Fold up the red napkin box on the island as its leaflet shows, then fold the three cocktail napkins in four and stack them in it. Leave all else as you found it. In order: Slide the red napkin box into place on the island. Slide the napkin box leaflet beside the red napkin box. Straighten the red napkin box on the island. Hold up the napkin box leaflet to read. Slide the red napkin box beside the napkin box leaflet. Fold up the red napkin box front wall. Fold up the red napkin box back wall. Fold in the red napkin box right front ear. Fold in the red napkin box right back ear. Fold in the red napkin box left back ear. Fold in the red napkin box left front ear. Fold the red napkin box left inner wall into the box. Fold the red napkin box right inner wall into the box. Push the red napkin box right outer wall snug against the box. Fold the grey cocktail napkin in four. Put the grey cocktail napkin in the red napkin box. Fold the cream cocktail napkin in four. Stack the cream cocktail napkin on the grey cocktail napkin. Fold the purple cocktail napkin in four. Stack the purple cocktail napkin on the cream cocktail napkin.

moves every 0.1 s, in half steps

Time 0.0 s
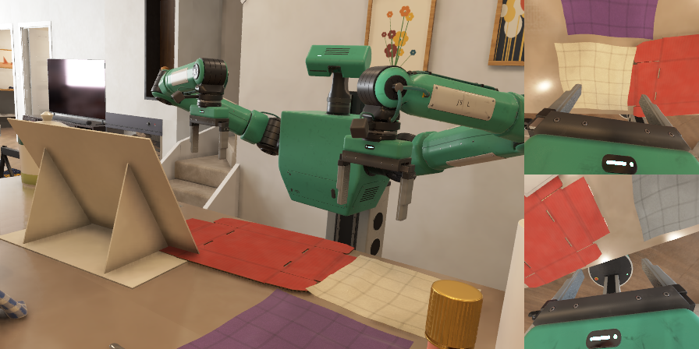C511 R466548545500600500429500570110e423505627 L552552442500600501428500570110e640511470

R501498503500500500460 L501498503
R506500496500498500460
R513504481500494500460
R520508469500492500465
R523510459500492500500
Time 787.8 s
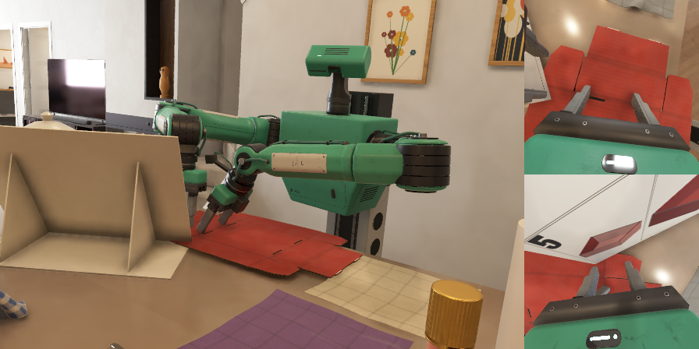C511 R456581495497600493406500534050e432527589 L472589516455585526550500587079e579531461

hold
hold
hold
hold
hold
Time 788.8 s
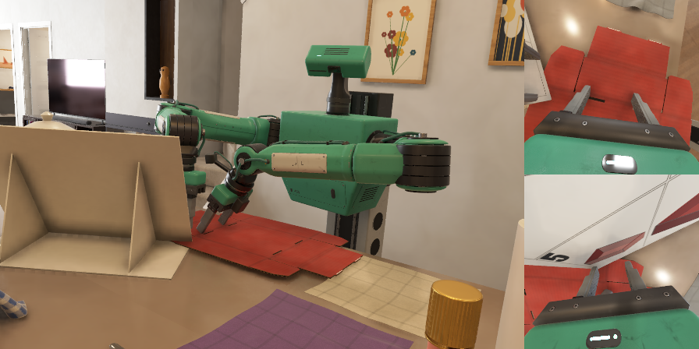C511 R456581491498600494406500534050e435528585 L472589516455585526550500587079e579531461

R500502483
hold
hold
R500504500
L499502502500500500503
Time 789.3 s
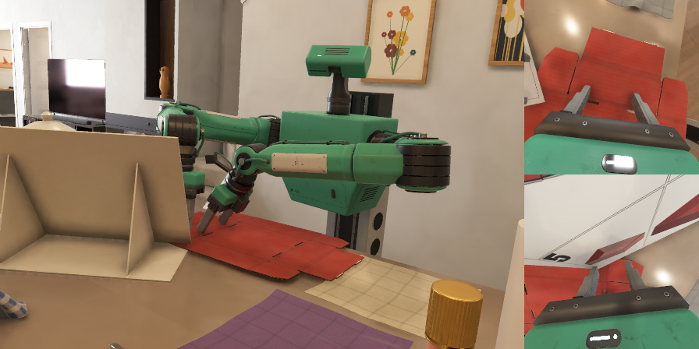C511 R456581489498600493406500534050e436528583 L472589517455585526550500586079e579531461

L499506502
L499512502
hold
hold
hold
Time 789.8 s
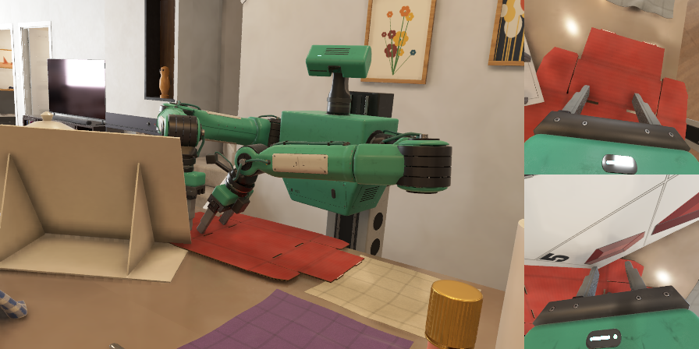C511 R456581489498600493406500534050e436528583 L472589516455585526550500586081e579532460

R498502499500500500500 L497514503
R498506495 L497518503
R496508492 L497522503
R494510492 L499524504
R494510492 L497528503
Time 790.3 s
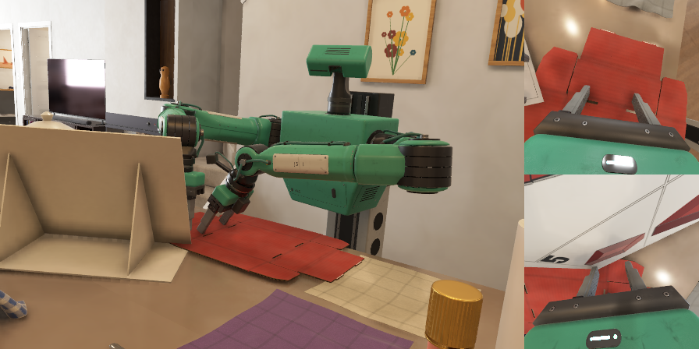C511 R456581488498600493406501533050e437529582 L473589516455585526550500586081e579532460

R493512489 L497532503
R493512489 L497536503
L496540505
L496542505
hold
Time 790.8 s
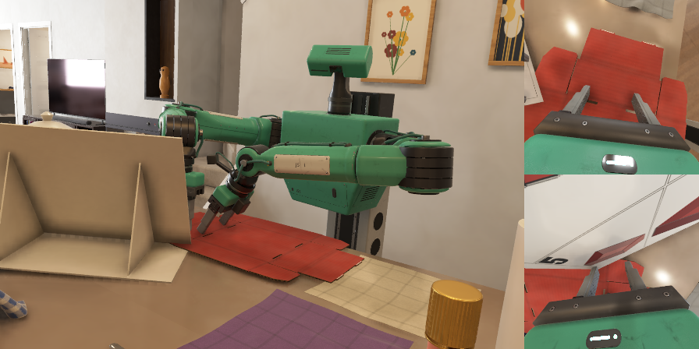C511 R456581488499600494405501532049e437529582 L473589516454585526550500587080e580533460

hold
R493512489
hold
R494512487
hold
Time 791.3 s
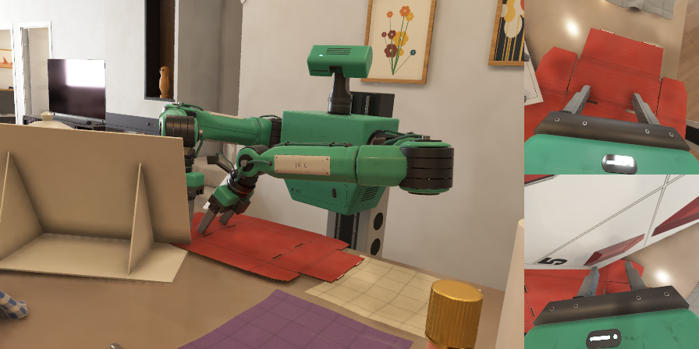C511 R456581488499600494405501532049e438529581 L473589516454585526550500587080e580533460

R492514487
hold
hold
hold
hold
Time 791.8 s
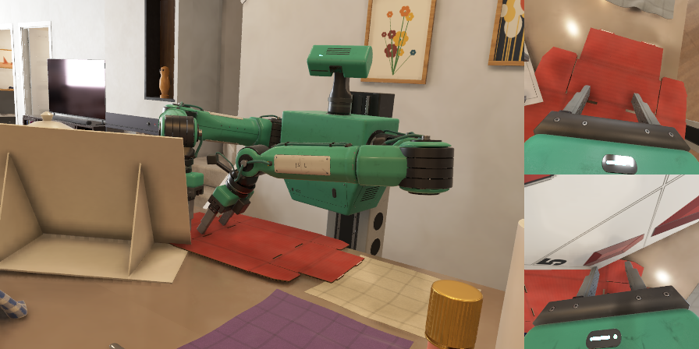C511 R456581488499600494405501532049e438529581 L473589516454585526550500587080e580533460

hold
hold
hold
L497542508
R494514487
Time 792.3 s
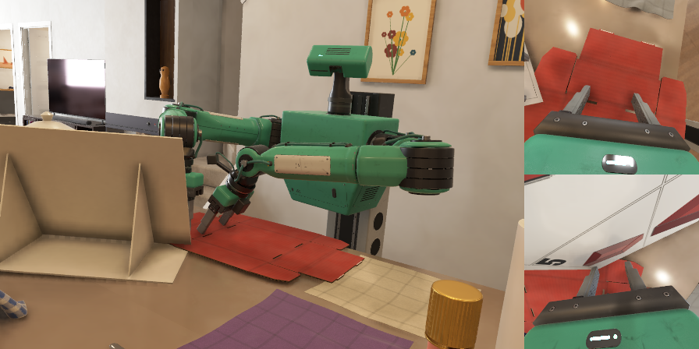C511 R456581487499600494405501532049e438529581 L473589516454585526550500587080e580533460

hold
hold
hold
hold
R494514487
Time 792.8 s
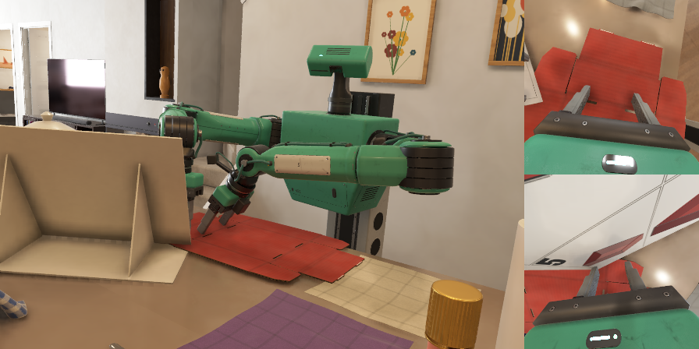C511 R456581487499600494405501532049e438529581 L473589516454585526550500587080e580533460

hold
hold
hold
R494514487
hold
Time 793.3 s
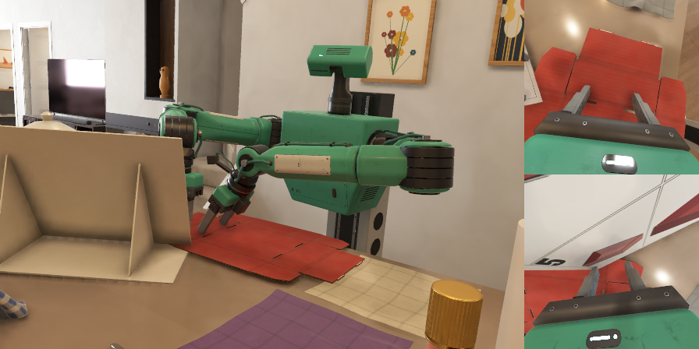C511 R456581487499600494405501532049e438529581 L473589516454585526550501587080e580533460

hold
hold
R494514487
hold
hold
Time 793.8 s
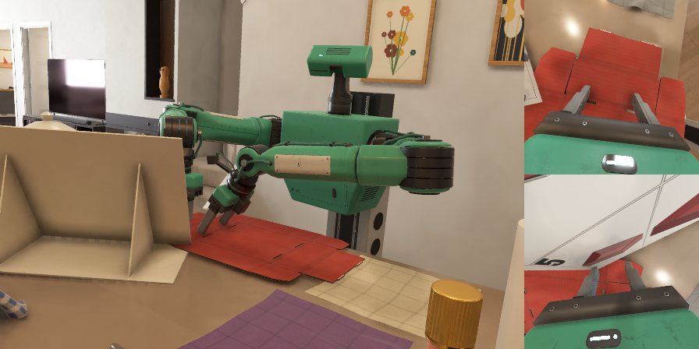C511 R456581487499600494405501532049e438530580 L473589516454585526550501587080e580533460

hold
hold
R494516487
hold
hold
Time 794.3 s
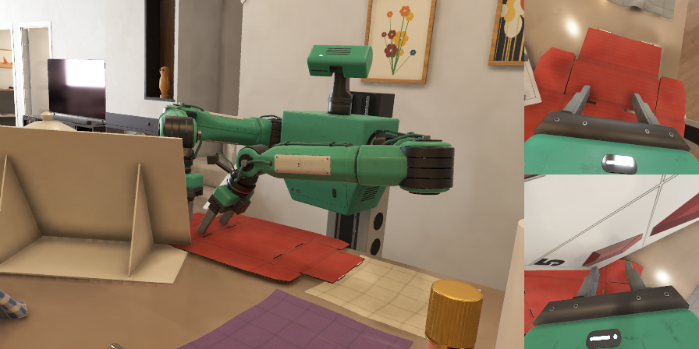C511 R456581487499600494405501532049e438530580 L473589516454585526550500587080e580533460

hold
hold
hold
hold
hold
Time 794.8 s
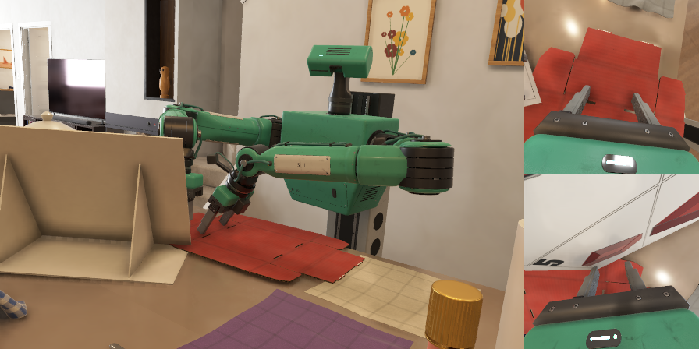C511 R456582487499600494405501532049e438530580 L473589516454585526550500587080e580533460

hold
R494516487
hold
hold
hold
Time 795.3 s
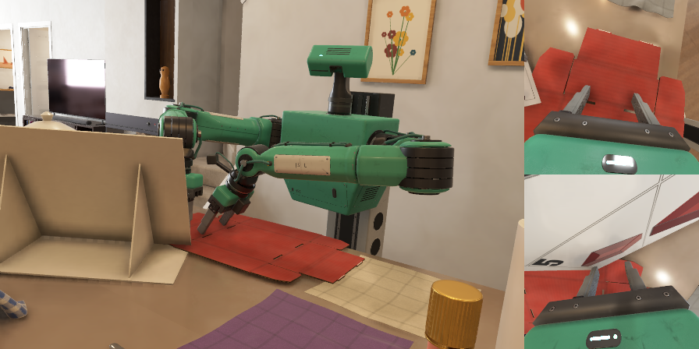C511 R455582487499600494405501532049e438530580 L473589516454585526550500586080e580533460

hold
hold
hold
hold
hold
